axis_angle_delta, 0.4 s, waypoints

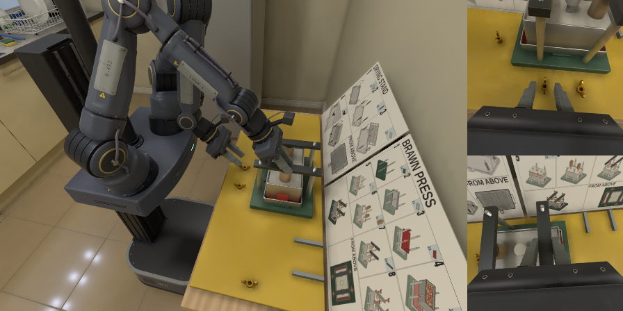R 529 -54 161, 59 0 -81, 0 -100 0, 26. L 363 38 65, 71 1 -71, 1 -100 0, 34. Base. Camera 514 -541 665, -20 69 -70, 97 24 -5

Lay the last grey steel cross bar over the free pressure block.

right position: 0.0 0.0 -0.2; rotation: -0.07 1.00 0.06 0.2; gripper: 4.2
left position: 0.0 0.0 0.0; rotation: 0.97 0.19 -0.14 0.1
base: 0.0 0.0 0.0
